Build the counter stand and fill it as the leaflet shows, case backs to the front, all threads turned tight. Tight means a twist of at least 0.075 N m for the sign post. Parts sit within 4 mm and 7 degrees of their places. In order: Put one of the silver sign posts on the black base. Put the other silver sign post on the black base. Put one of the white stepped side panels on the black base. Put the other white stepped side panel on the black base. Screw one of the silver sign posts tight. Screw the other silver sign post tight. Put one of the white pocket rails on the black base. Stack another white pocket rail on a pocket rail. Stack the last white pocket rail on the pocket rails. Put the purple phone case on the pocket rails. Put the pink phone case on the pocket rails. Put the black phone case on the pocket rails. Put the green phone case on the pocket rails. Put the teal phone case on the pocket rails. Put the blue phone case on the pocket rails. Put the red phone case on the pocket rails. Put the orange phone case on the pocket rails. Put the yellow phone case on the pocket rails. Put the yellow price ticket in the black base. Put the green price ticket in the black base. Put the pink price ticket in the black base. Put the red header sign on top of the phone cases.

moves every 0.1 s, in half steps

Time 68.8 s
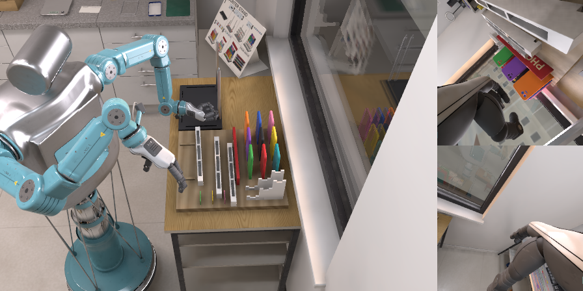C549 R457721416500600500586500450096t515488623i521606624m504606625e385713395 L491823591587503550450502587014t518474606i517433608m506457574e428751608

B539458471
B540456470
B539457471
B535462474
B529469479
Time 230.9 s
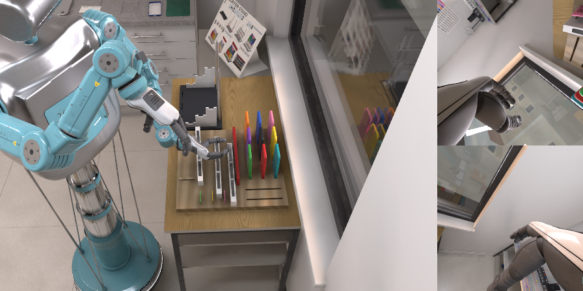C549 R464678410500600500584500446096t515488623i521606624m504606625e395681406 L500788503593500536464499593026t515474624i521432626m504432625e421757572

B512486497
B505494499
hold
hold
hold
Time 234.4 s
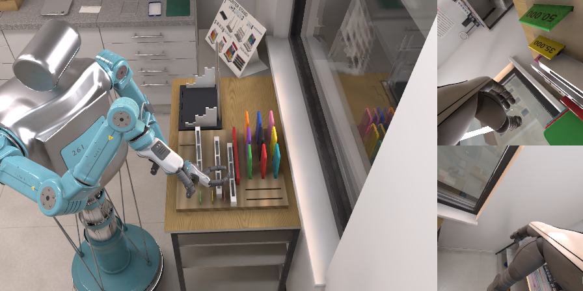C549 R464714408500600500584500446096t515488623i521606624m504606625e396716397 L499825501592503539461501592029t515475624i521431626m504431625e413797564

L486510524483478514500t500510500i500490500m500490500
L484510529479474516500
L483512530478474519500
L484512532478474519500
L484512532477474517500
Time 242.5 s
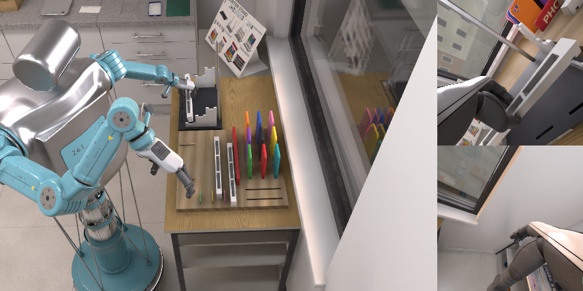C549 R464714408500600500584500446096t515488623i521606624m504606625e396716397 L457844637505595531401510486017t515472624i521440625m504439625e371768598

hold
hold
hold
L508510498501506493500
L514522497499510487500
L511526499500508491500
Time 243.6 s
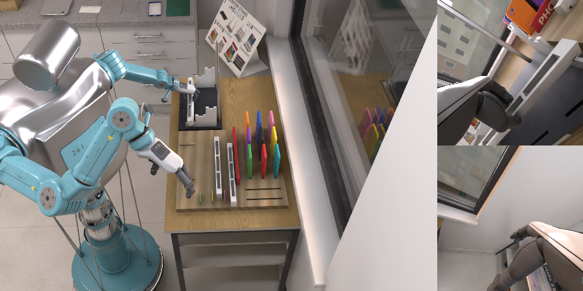C549 R464714407500600500584500446096t515488623i521606624m504606625e396716397 L459849636512595530402515491017t515472624i521440625m504439625e374768599

hold
L500498500
L500500500
L500504500502500499500
L497508499503500501500
L493506499500500504500
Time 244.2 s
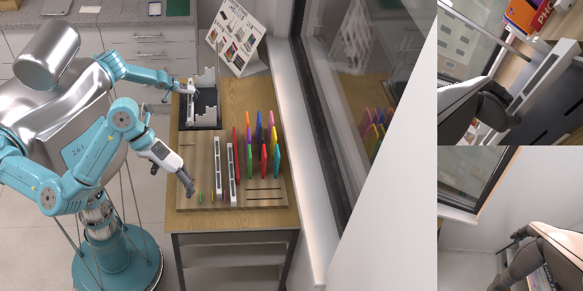C549 R464714407500600500584500446096t515488623i521606624m504606625e396716397 L459850636512594531402515491017t515472624i521440625m504439625e374769598

L496502500500500512500
L503504501500500525500
L507506501501500534500
L507506501499500535500
L507506501498500526500
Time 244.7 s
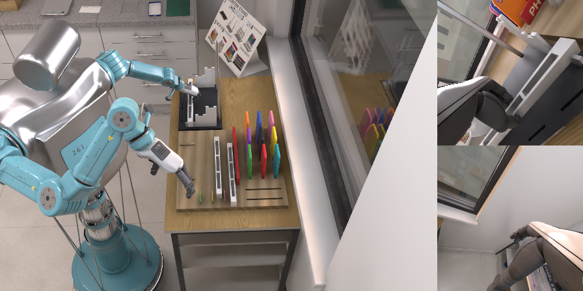C549 R464714407500600500584500446096t515488623i521606624m504606625e396716397 L459852636492595530401494491017t515471624i521440625m504439626e380767602

L504506500499500514500
L504506500
L502504499
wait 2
Lt502488497i500509497m500504498
Lt500498500i500502500m500501500
Lt500501500i500499500m500499500
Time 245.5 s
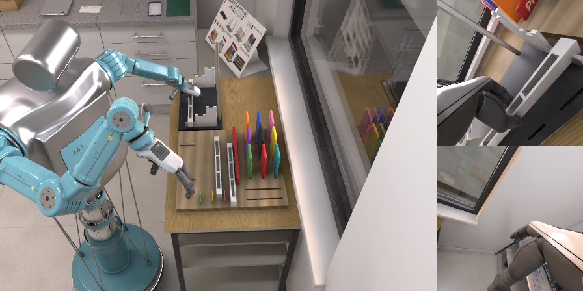C549 R463714407500600500584500446096t515488623i521606624m504606625e396716397 L460853637485594530401488491019t514473624i521439626m504439625e384767603

Lt500501500i500498500m500498500
L500504500t500501500i500497500m500497500
Lt500502500i500497500m500497500
Lt501507500i500491500m500492500
Lt501505500
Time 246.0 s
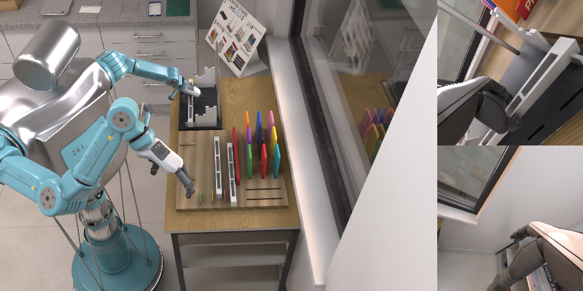C549 R464714407500600500584500446096t515488623i521606624m504606625e396716397 L460853637485594530401488491030t515478624i521432626m504432625e384767603

Lt501502500
Lt500499500
hold
hold
L504476491t500503500i500496500m500496500
L505454476502498499500t500507500i500493500m500493500
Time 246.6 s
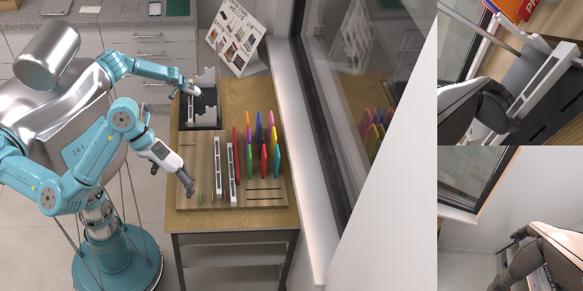C549 R464714407500600500584500446096t515488623i521606624m504606625e396716397 L460850635486594530401488491038t515479624i521427626m504427625e383766603

L501446449506490499500
L497452424508482498500m500496500
L495458404511476496500
L491464397513476495500
L491468393513478495500
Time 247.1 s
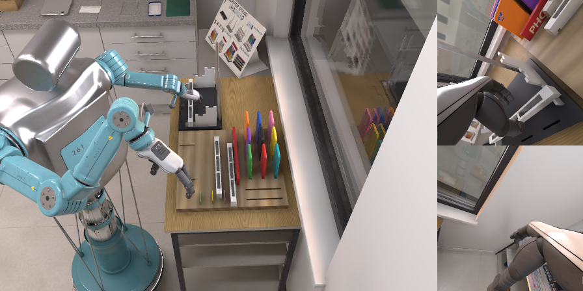C549 R464714407500600500584500446096t515488623i521606624m504606625e396716397 L459838614483592536404493473048t515485624i521422626m504422625e373776592

L491468393513480495500e489546442
L490466391511484496500e497530463
L490468391510488494500e508518482
L495474393510494494500e517524477
L504482392511498496500e532532471
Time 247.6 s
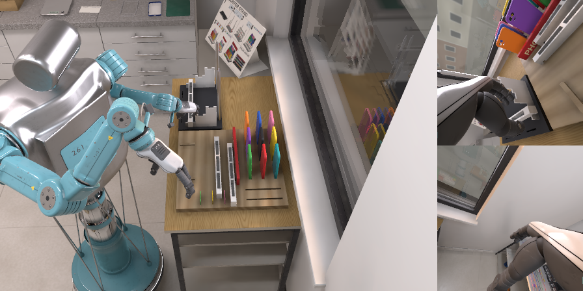C549 R463714407500600500584500446096t515488623i521606624m504606625e396716397 L457830585484589543407501462048t515485624i521422626m504422625e373785581

L523498393511502496500e548540462
L540514400509506495500e559544454
L552526405509510495500e568542458
L556530407509512495500e571536458
L557532409507516496500e566528454
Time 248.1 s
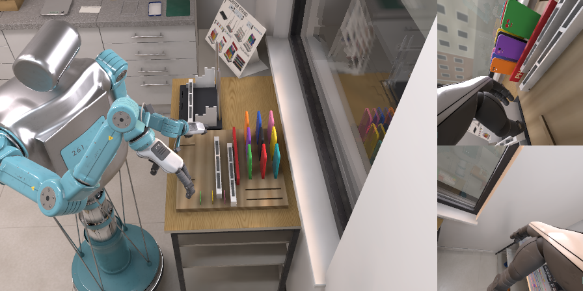C549 R464714407500600500584500446096t515488623i521606624m504606625e396716397 L469835560491585552405509470048t515485624i521422626m504422625e388795571

L557532409507520496500
L556532407507524496500
L556532407507528496500
L555532410505532497500
L552530416505534497500
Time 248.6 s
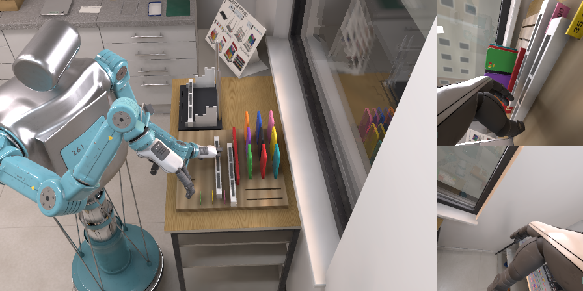C549 R464714407500600500584500446096t515488623i521606624m504606625e396716397 L485843537507581558401513494048t515485624i521422626m504422625e403800558

L542524431505528497500
L529518449503520498500
L515510473500512500500
L505504493
hold
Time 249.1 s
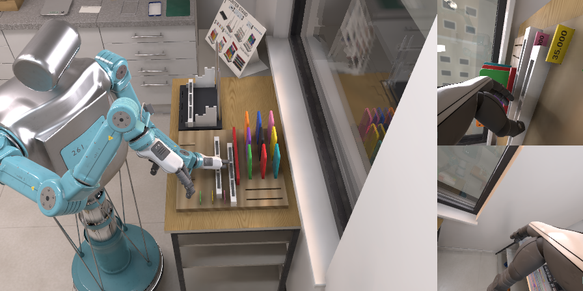C549 R464714407500600500584500446096t515488623i521606624m504606625e396716397 L491846528515580559401514507048t515485624i521422626m504422625e408800553

hold
hold
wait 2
L503508505t500494500i500506500m500505500
L505516513
L505520518t500494500i500506500m500505500
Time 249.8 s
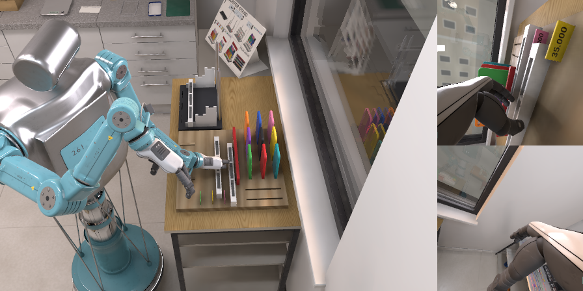C549 R464714407500600500584500446096t515488623i521606624m504606625e396716397 L491848529515580559401514507040t515481624i521426626m504425625e408800554

L504522516t500495500i500506500m500505500
L504522516t500496500i500506500m500505500e507498512
L503520514t500496500i500506500m500505500
L503512510t500496500i500506500m500505500
Lt500496500i500506500m500505500
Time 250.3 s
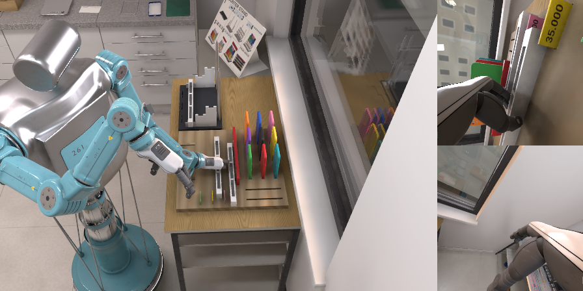C549 R464714407500600500584500446096t515488623i521606624m504606625e396716397 L492853533515580559401514507028t515475624i521434626m504432625e409800556

Lt500495500i500506500m500505500
Lt500495500i500501500m500505500
Lt500500499m500505500
Lt500500499
Lt500492498i499509498m500502499
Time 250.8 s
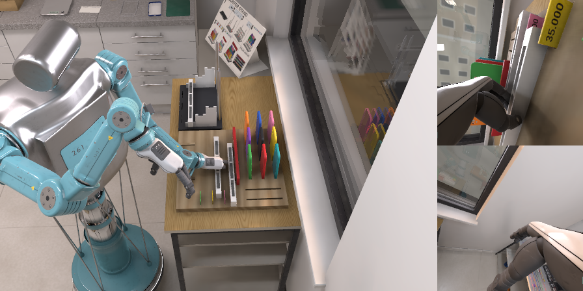C549 R464714407500600500584500446096t515488623i521606624m504606625e396716397 L492853533515580558401514507020t515473624i521437626m504438626e409800556

Lt501483496i499513496m500504498
Lt502477494i499515495m500505497
Lm500506497
hold
L500486500
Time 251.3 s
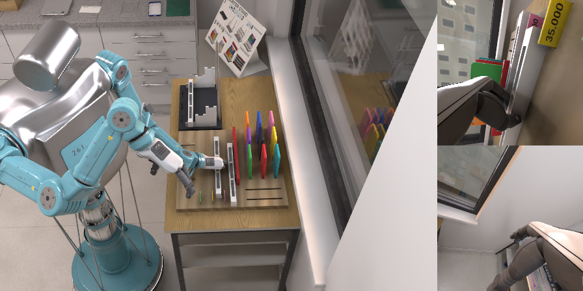C549 R464714407500600500584500446096t515488623i521606624m504606625e396716397 L492853533515580558401514507017t515471624i521439626m504439625e409800556

L500464500
L497442502
L488430507497502499500
L466434517491504500500
L436448533484508500500
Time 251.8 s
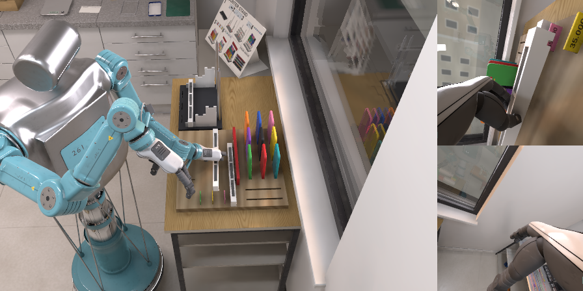C549 R464714407500600500584500446096t515488623i521606624m504606625e396716397 L489839534516582556401514508017t515471625i521439626m504439625e406799561

L415462545478510498500e418466596
L404470549477512497500e409448603
L401474548477510497500
L399476549480508497500
L399476549483508498500
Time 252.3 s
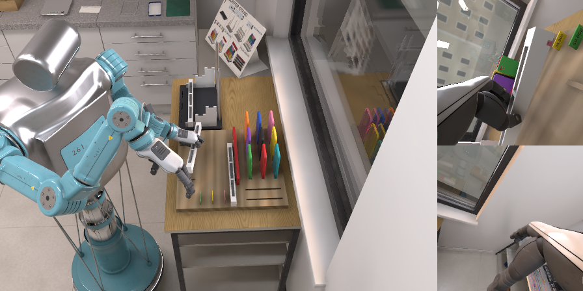C549 R464714407500600500584500446096t515488623i521606624m504606625e396716397 L465832545523590537403519514017t515471625i521439626m504439625e381785586

L399478549485506497500e403396565
L418482541489504497500e421406544
L450490530494502497500e452436525
L477494520e474466510
L485498515e481478506
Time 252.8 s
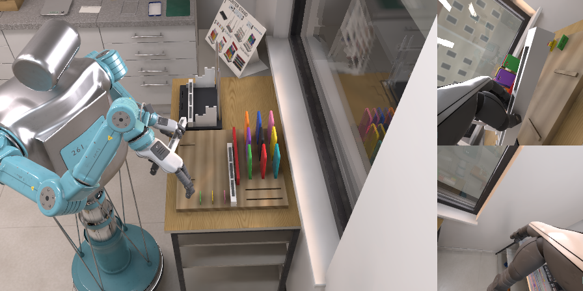C549 R463714407500600500584500446096t515488623i521606624m504606625e396716397 L448828554526592527404523516017t515471625i521439626m504439625e364765596

L485496515e482480501
L484496516499500498500e482474505
L483496514
L482500512498500501500e452486472
L483500511497500502500e400506402
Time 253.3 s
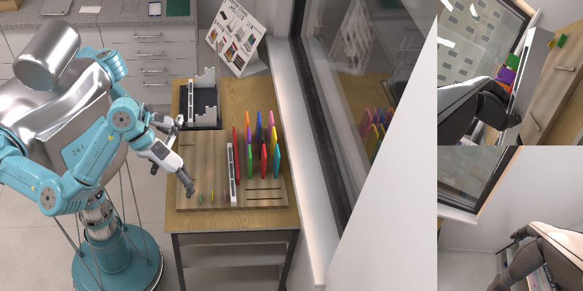C549 R464714408500600500584500446096t515488623i521606624m504606625e396716397 L444827558527593526404523516017t515471625i521439626m504439625e357759595

L488494523498498497500e383510368
L501490559500498491500e430498411
L517494591501496490500e476490474
L531498609501494490500e507492517
L539500607502494492500e524498535
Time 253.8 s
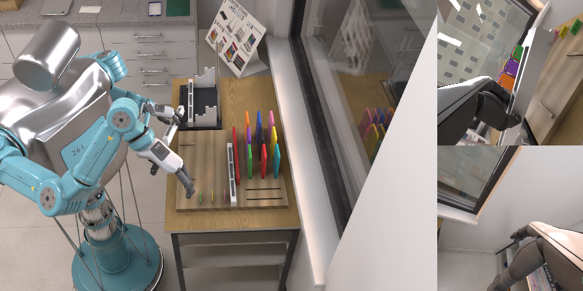C549 R464714407500600500584500446096t515488623i521606624m504606625e396716397 L445826575531591527405529513017t515471625i521439626m504439625e343759579

L539498602504494491500e530502538
L539498599506492490500e528508530
L539500602509490491500e530518520
L540500601510488490500e529526511
L540500601513484490500
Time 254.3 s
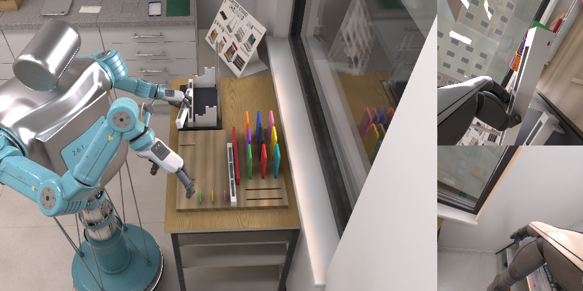C549 R464714407500600500584500446096t515488623i521606624m504606625e396716397 L456826602536587534407536508017t515471625i521439626m504439625e350762587

L539500599517484489500
L539502599519482489500
L540502597521480488500
L538504593521480488500
L531510581519482489500
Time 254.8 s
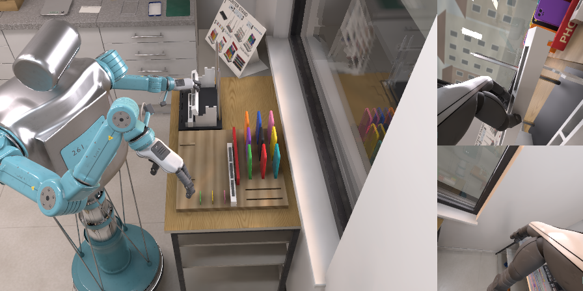C549 R464714407500600500584500446096t515488623i521606624m504606625e396716397 L466826629538576553410544500017t515471625i521439626m504439625e361776584

L521524550512488493500
L509532520
L501522502
hold
L501500497502500499500
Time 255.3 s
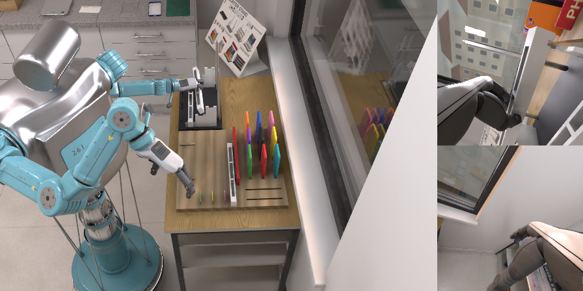C549 R464714407500600500584500446096t515488623i521606624m504606625e396716397 L468831636537572559412547497017t515471625i521439626m504439625e368784579

hold
Lt501479493i499515495m501505498
hold
hold
L510510501502508512500
